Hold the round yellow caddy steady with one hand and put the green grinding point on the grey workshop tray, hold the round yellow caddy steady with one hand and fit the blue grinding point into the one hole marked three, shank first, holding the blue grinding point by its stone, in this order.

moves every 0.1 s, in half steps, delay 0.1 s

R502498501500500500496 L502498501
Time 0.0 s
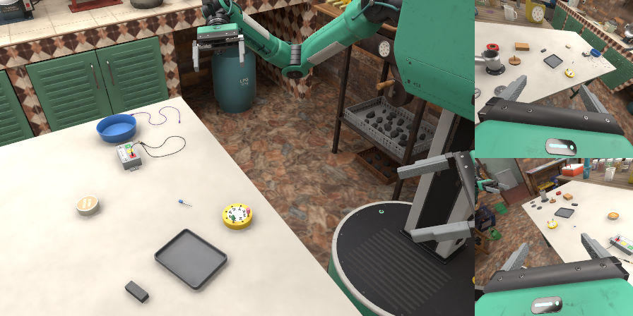C538 R483612491502539408400506500110e545651575 L560612359411543517512486598110e688634334

R504502491502498501500 L496502507
R504510476505496503487 L486510515498502499497
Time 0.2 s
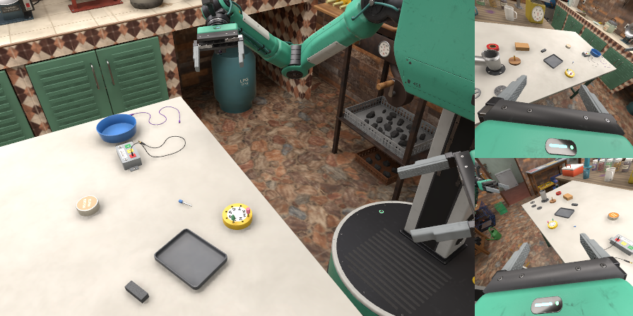C538 R483612491503540408400506499106e544651575 L560612359411543517512486598110e687634334

R504522446511494505500 L466526530496502495500
R505534415516490505486 L446540546494504491500
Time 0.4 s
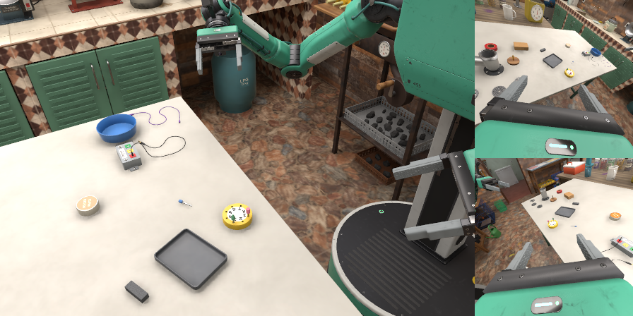C538 R483614488504542409400505498093e544651575 L558613361412544517512487598107e686635334

R507544395519486508500 L429550561492506490500
R506548385522484510486e442488443 L421556566490506489496
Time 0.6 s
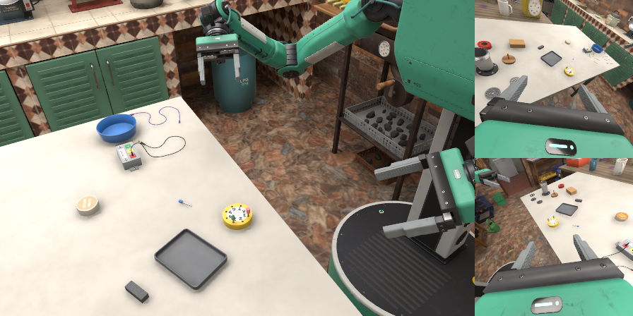C538 R483618478507547412400503494079e540649572 L551618366414547517513488598107e678639335

R508550381522484510500e440494423 L418558571490506489500
R509550380521484509486e444496411 L418558571492506487500
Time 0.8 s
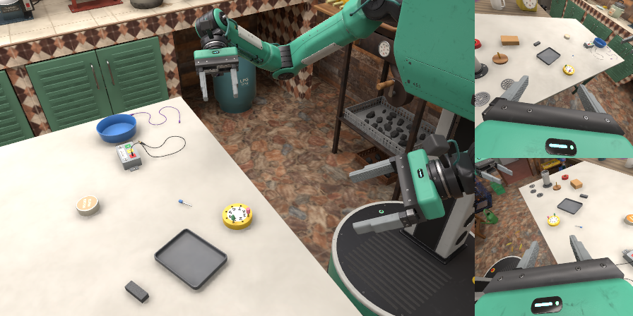C538 R484624466510555417401500488065e534647567 L542625373416551518515491598103e667643337

R510550378521482509500e447498401 L420556572492506487500
R510548378519482508487 L421556570492506490496
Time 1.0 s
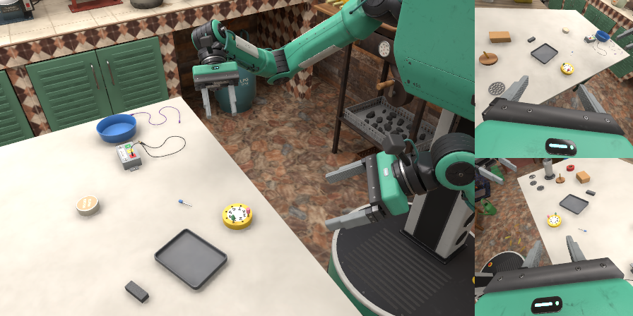C538 R484631450514563423402499481051e525647553 L531632382420557518518494598103e650647343

R509548377519482508500 L421558570492508490500
R508548378519482508488 L419560569492508490500
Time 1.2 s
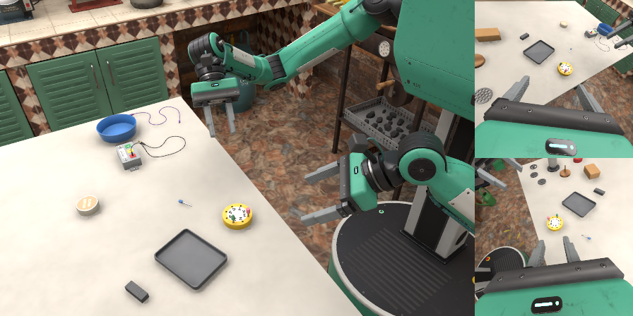C538 R485635441517567427403498476038e523647548 L524637388422559518519496598099e645648345

R510550382517482506500 L421558566492506490500
R511552388517482504495e483492386 L426558562494506491497
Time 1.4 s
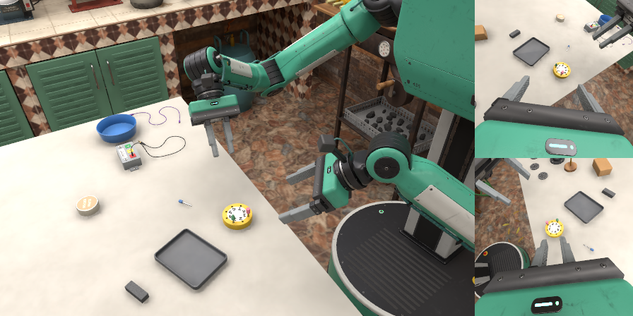C538 R485642425521573435405498467026e518645531 L514645397425564519523498597099e631650353

R512550405514484504500e492494399 L437554549495506492500
R511546424511488502500 L449548538497504493500
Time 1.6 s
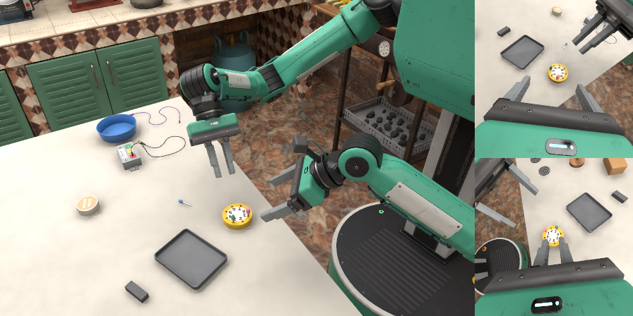C538 R486646417524576439407499463021e517645525 L508650401427566519524499597096e627650355

R511538447508492503500 L465536525498502496500
R508524469 L480522513
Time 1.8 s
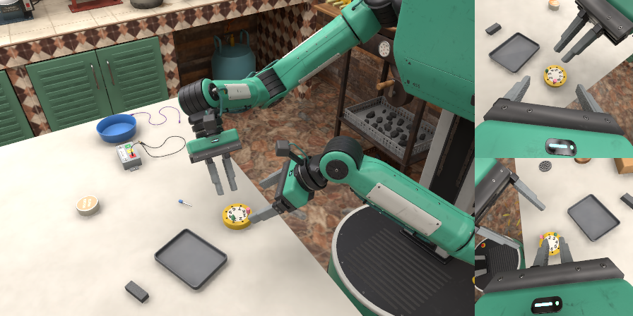C538 R487652409526578443409500458021e517644514 L502656405429568519526500597096e621650360

R506512487502498501500 L491510503
L499502502500500500500
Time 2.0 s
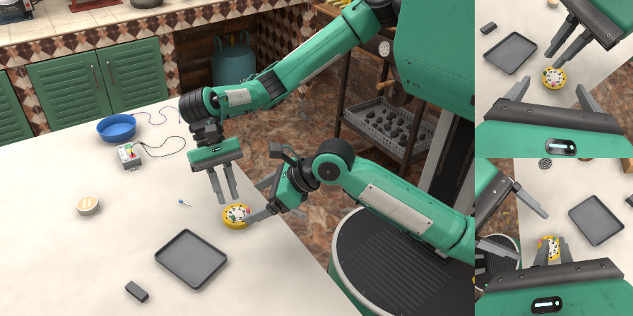C538 R488653407526579444409500458021e517644513 L501657406429568519526500597096e620650361

hold
L503498499
hold
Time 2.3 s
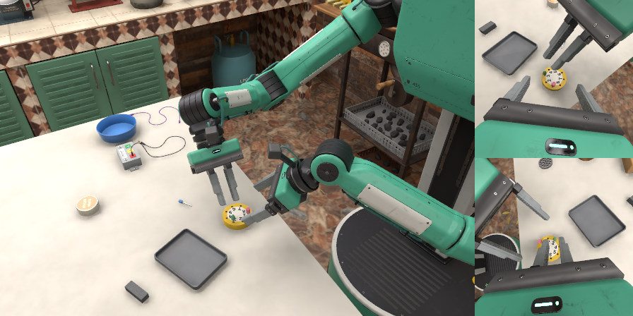C538 R488654407526579444409500458021e517644513 L500657406429568519526500597096e620650361

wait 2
R503496499 L504496501
hold
R504496501
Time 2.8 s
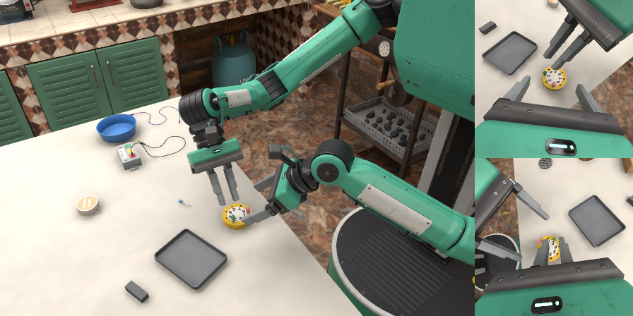C538 R488654407526579444409500458021e517644513 L501657406429568519526500597096e620650361

hold
hold
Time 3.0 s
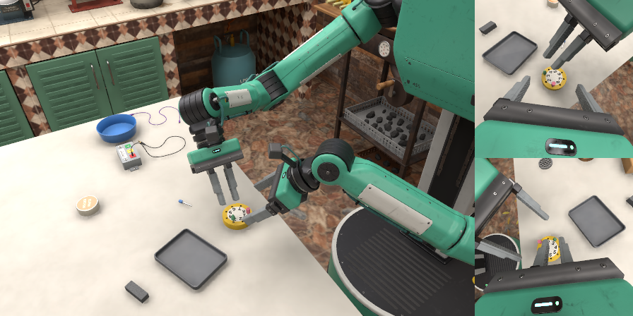C538 R488653407526579444409500458021e517644513 L501657406429568519526500597096e620650361

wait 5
R504508498 L496508502500496500500
R503518495 L488518507500492500497
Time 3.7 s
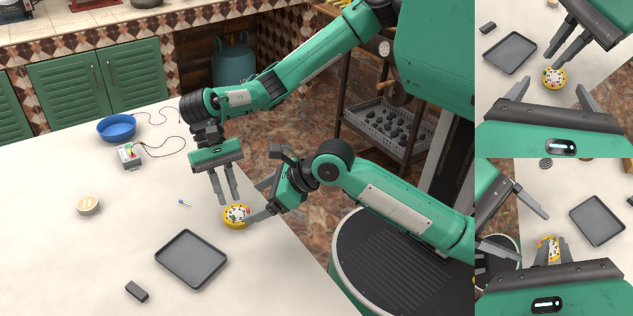C538 R488653407526579444409500458021e517644513 L501657406429568519526500597096e620651362

R504524493 L481532511500490500500
R505526492 L475538512500490500500
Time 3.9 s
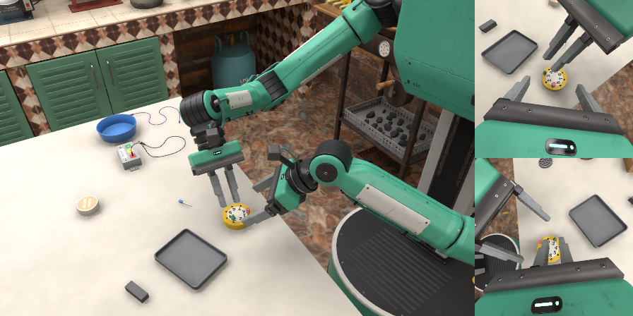C538 R488656406526579444409500458021e518645512 L499660407429568517523500597096e619652364

R507526493 L475540510500492500500
R507522493 L477534506
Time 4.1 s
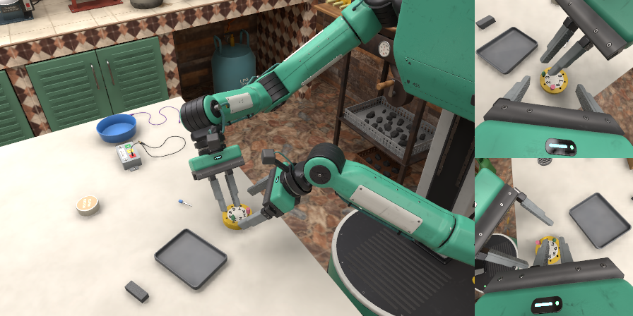C538 R488658406526579444409500458021e518645512 L497663408429568515520500598096e618653366

R506514494 L483526503
R503508495 L491516503499498502495
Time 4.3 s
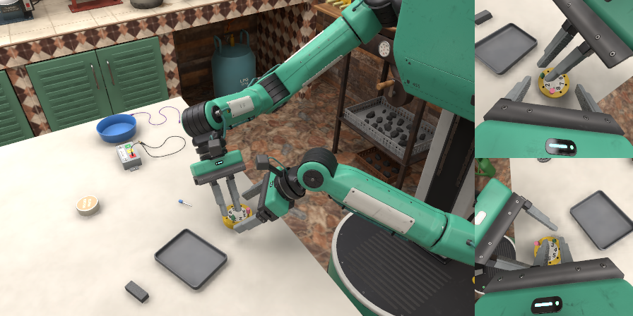C538 R489661405526579444409500458021e519646512 L494667408428568513518500598093e617654368

R502504497
R503500499
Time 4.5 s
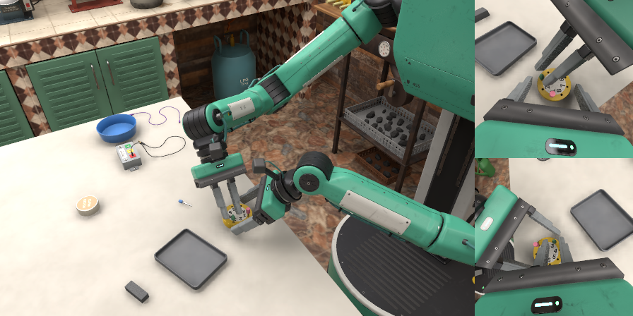C538 R489662404526579444409500458021e519647512 L493669409428568513518500598088e616654369

hold
hold
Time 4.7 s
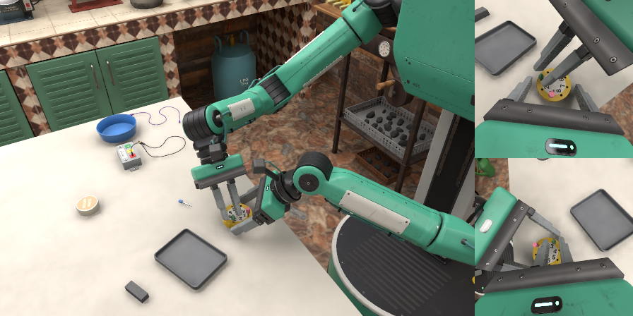C538 R489662404526579444409500458021e519647512 L492670409428568513517500598088e616654370

R504500498 L501498498500500500496
R505504496
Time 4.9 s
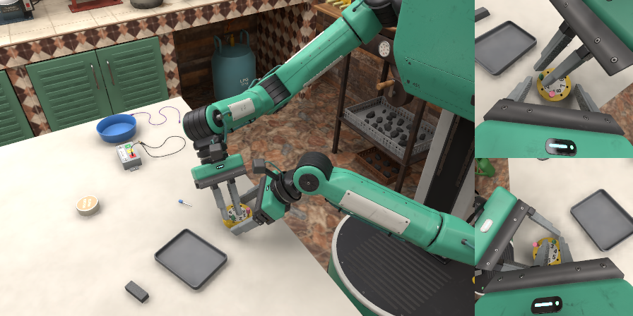C538 R489662404526579444409500458021e519647512 L492670409428568512517500598084e616654369

R505506496 L503498499500500500496
hold
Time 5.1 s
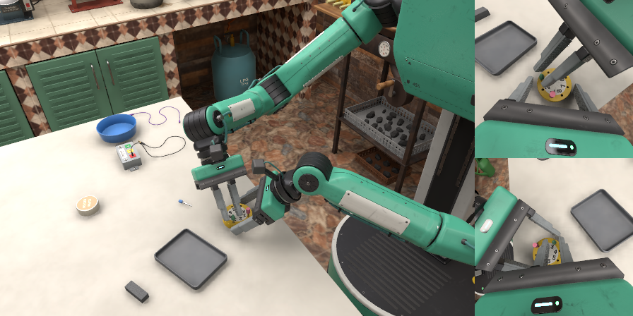C538 R489663404526579444409500458021e519647512 L492670408428568512517500598080e616654369

R503500499 L502498501500500500496
R503500499500500500496
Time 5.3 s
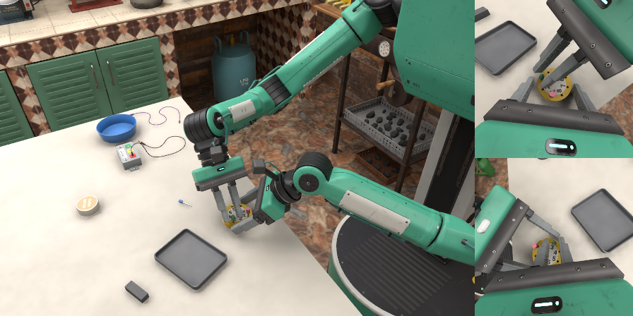C538 R489664404526579444409500458021e519647512 L492670409428568512517500598076e616654370

L503498499500500500496
R502498501500500500496 L503498499
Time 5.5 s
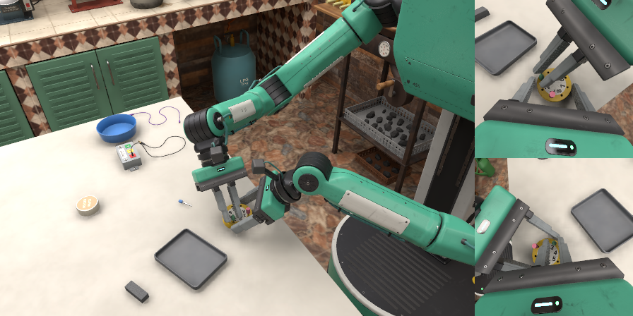C538 R489664403526579444409500458017e520647511 L492670409428568513517500598072e616654369

L503498499500500500496
R502496501500500500497
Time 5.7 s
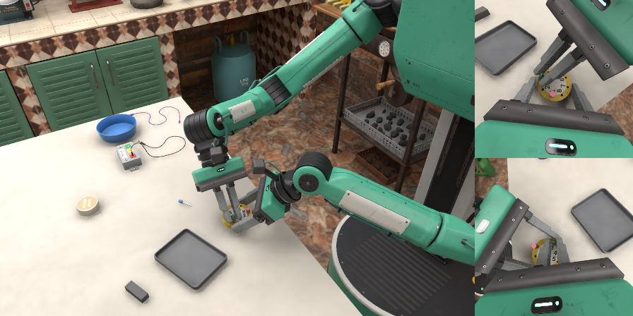C538 R489664404526579444409500458013e520647512 L492670409428568512517500598070e616654370

L502496501500500500496
R503498499500500500497
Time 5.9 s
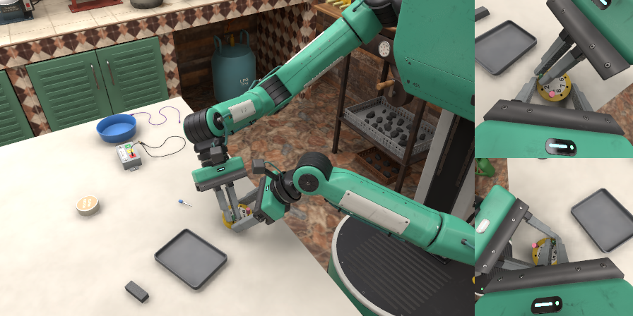C538 R489664404526579444409500458010e519647511 L492670409428568513517500598069e616654369

hold
L503498499
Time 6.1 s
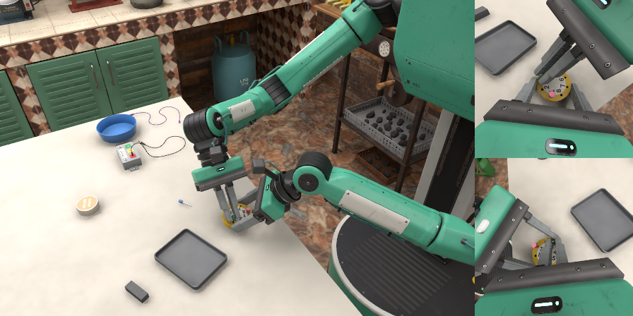C538 R489664404526579444409500458008e519647511 L492670409428569512517500599069e616654370

R503494499
R503490499
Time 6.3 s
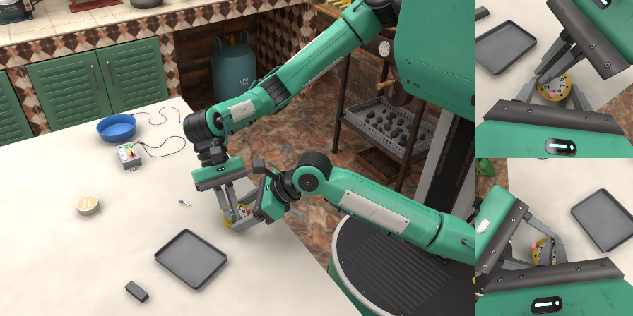C538 R489664404526579444409500458008e519647511 L492670409428569512517500599069e616654369

R503482499
R502476501
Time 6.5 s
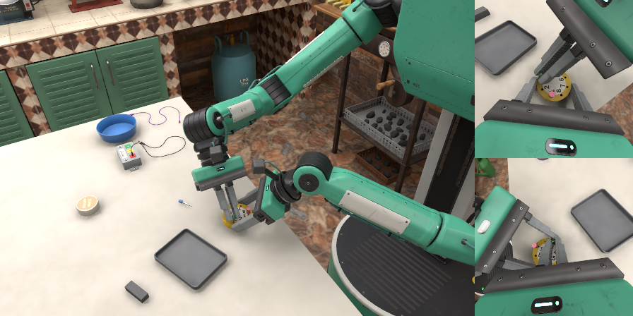C538 R489663403526579444409501458008e519647511 L493669409428568512517500598069e616654369

R502466501e497494491
R502462501
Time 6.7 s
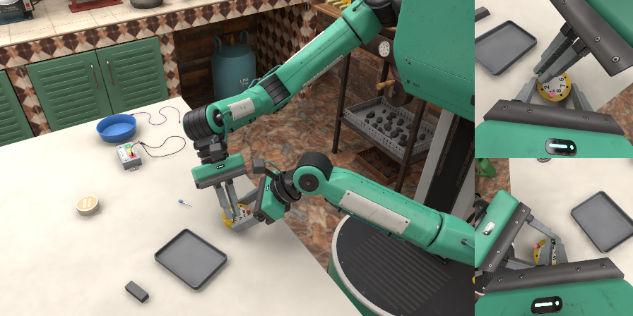C538 R489661404527579444409501458008e519646511 L492670409428568512517500598069e616654369

R503466499
R503472499
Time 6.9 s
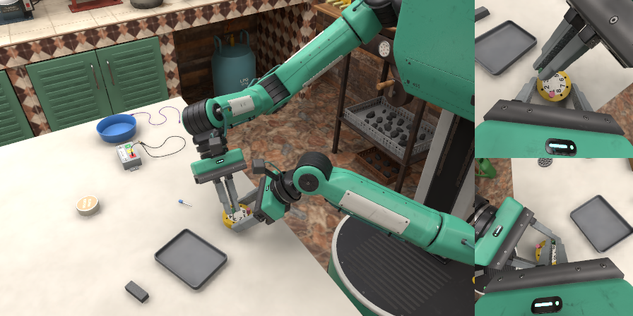C538 R489657404526579444409500458008e518646510 L493670409428568512517500598069e616654369

R503484499
hold
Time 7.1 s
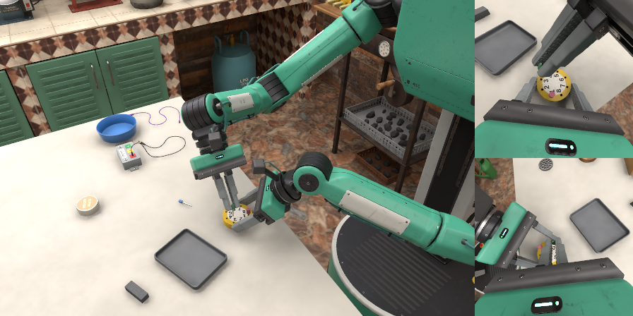C538 R489654404526579444409500458008e518644510 L493670408428568512517500598069e616654369

hold
R498494506501504498500
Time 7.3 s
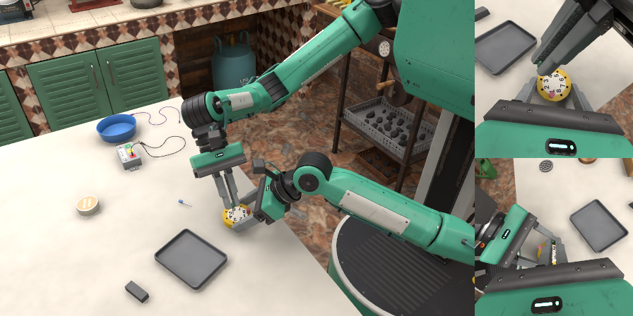C538 R489654403526579444409500458008e517644510 L493670409428569512517500598069e616654369

R495492508503508495500
R489490510506520487500
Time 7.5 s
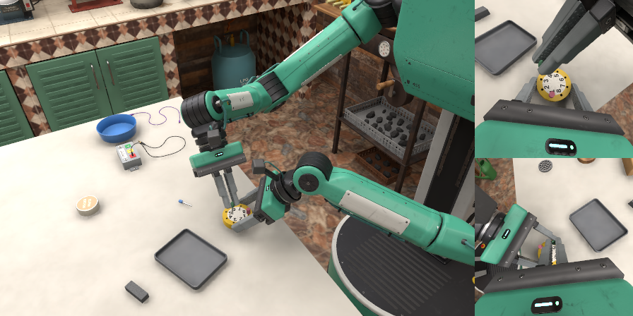C538 R489653404526579444408502460008e517644510 L493670409428568513517500598069e616654369

R485492505510532478500
R484496495512544470500
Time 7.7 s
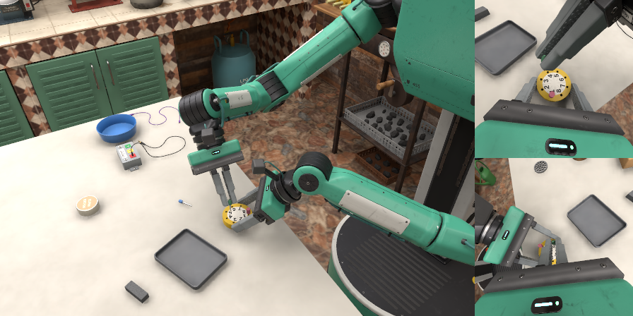C538 R487653405526579444406508467008e517644510 L493670409428568513517500598069e616654369

R487502484514550464500
R487504480516554460500
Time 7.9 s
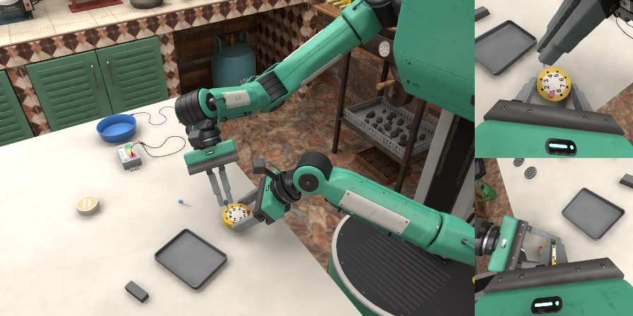C538 R485653404526578443404524489008e517643508 L493670409428569512517500598069e616654369

R487504480517556459500e508500462
R487504480517556459500e510500463
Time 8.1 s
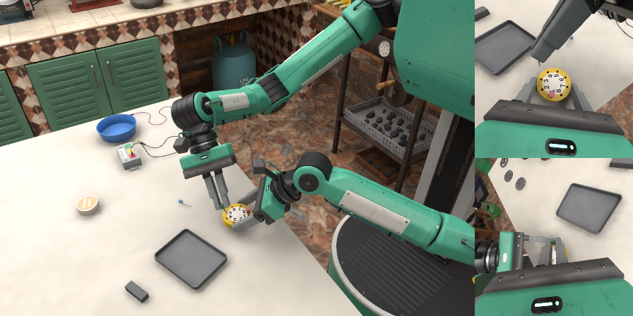C538 R484653401527578443408539510008e518644505 L493670409428569512517500598069e616654369

R487506480519556460500e507500467
R487504480518554462500e505496467
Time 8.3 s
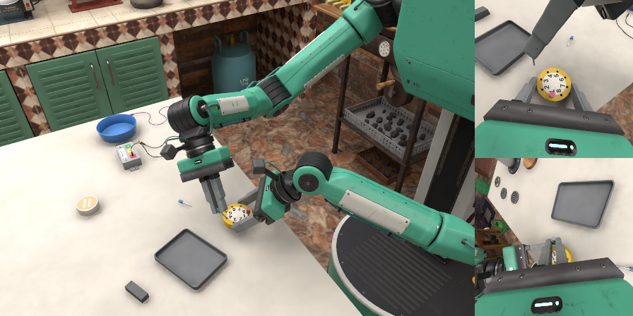C538 R482654399527577443419551530008e519644502 L493670409428568512517500598069e616654369

R487502480516554460500e505496467
R486502481517556459500e505494467
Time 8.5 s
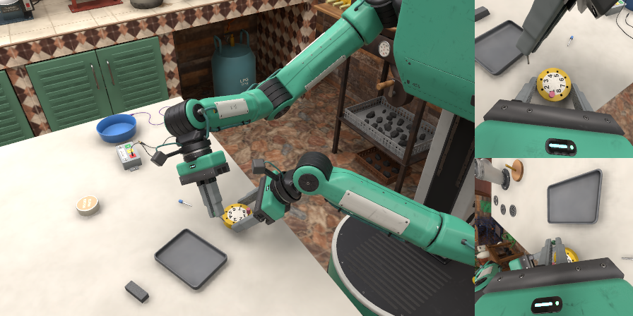C538 R480655397527577442435559548008e519643498 L492670408428568512517500598069e616654369

R487504480517556459500e505492467 L502498501
R487504480519554460500e505490467
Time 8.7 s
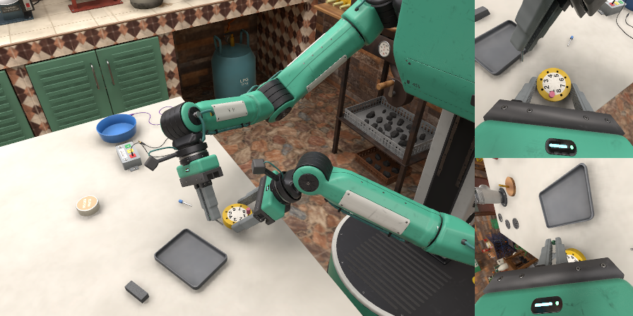C538 R479655395527577442456564563008e520643495 L493670409428569512517500598069e616654369

R487504480519554460500e506490466
R486504481517554459500
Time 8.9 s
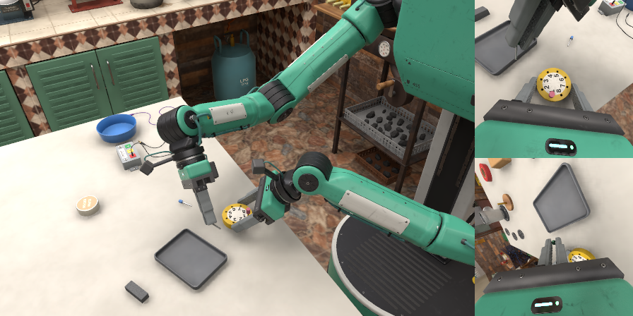C538 R477656393528577442479564574008e520642492 L492670409428568512517500598069e616654369

R486504481517554459500
R487504480517554459500
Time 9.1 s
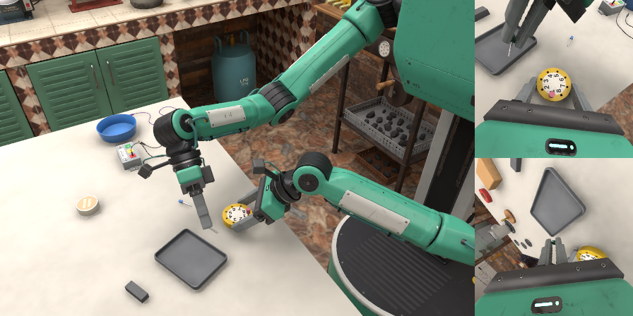C538 R476657391528576441497562578008e521642491 L492670409428569512517500598069e616654369

R487504480519554460500
R487504480519554460500
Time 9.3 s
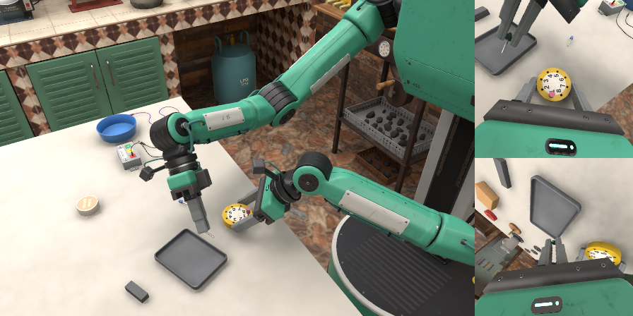C538 R474657389528575441522555581008e521640488 L492670409428569512517500598069e616654369

R486504481517554459500
R488504482517552459500
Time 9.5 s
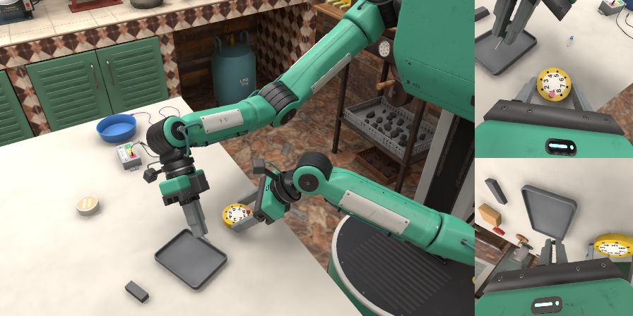C538 R472658386528575440550541576008e521638483 L492670409428568512517500598069e616654369

R488506482518550462500
R489508483516546465500
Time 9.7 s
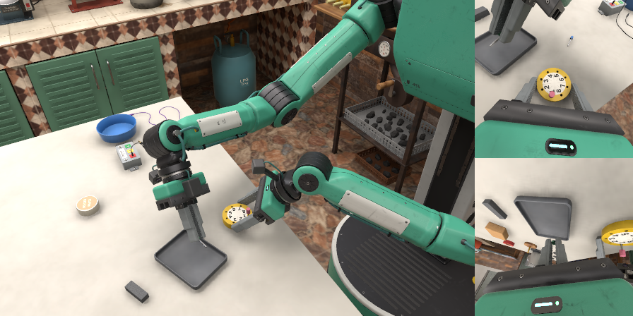C538 R471659385528575440568528568008e521636481 L492670409428568512517500598069e616654369

R492514487514540468500e509486472
R494518491512534474500
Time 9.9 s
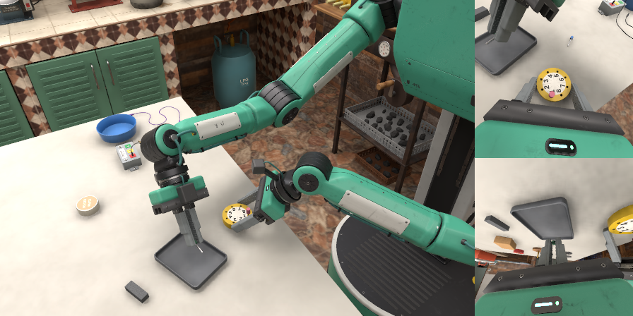C538 R469661383529575440580516557008e522635478 L492670409428568513517500598069e616654369

R498522492509528479500
R499524497507522486500
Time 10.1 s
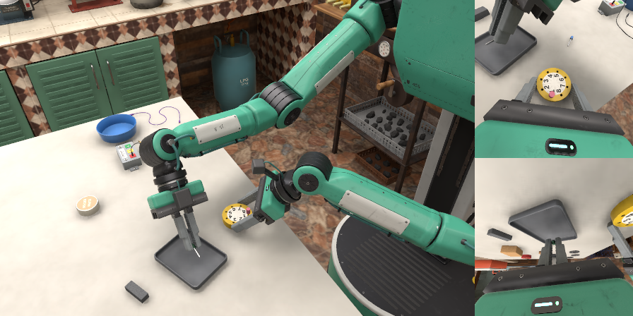C538 R469663382528574439587507549008e523635477 L492670409428568513517500598069e616654369

R500524500505514489500
R502516501503508492500
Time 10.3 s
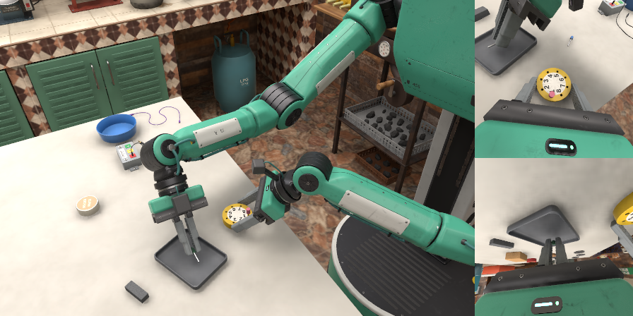C538 R469665382528575439589503545008e523635477 L492670409428568513517500598069e616654369

R502508501
R502502501500502500500
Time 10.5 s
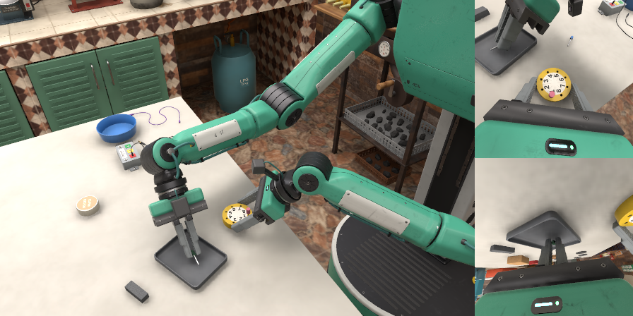C538 R469667382529574439590500543008e523635476 L492670409428568513517500598069e616654369

hold
hold
R503498502500500500516
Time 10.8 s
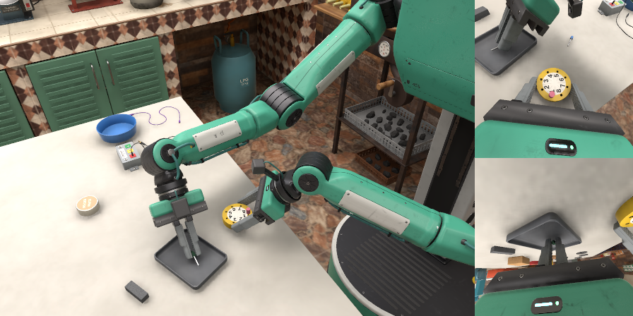C538 R469667382528574439591500542008e524636477 L492670409428568513517500598069e616654369

hold
hold
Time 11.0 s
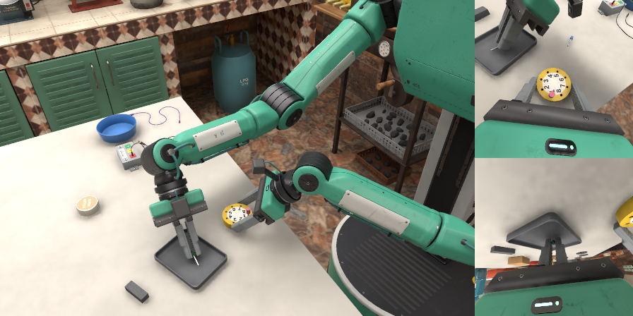C538 R469668382528574439591500542012e524636477 L492670409428568513517500598069e616654369

hold
hold
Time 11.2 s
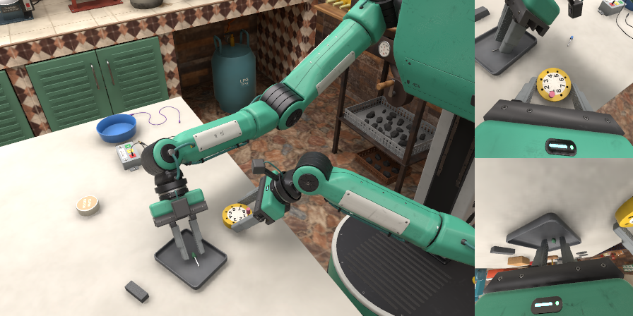C538 R469668382528574439591500542024e524636477 L492670409428568513517500598069e616654369

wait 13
R502486504502498501500
R501472510503492502500
